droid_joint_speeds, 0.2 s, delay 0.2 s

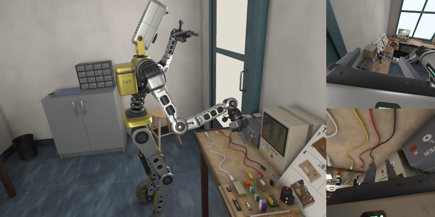R joints 14 24 3 94 0 -92 52, 467 -443 86, 25 -41 -88, 85 53 0, 28. L joints 63 39 -13 110 -64 73 -24, 390 101 588, 10 -99 -12, -98 -8 -16, 110. Torso joints 458. Base. Camera -144 -1227 666, 21 90 -37, 96 -26 -9

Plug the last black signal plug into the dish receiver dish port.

[0.30, 0.19, 0.08, -0.72, -0.12, 0.18, 0.34, 0.75, 0.01, 0.00, 0.00, -0.01, 0.00, 0.00, 0.01, 0.00, -0.004, 0.000, 0.000, 0.00]
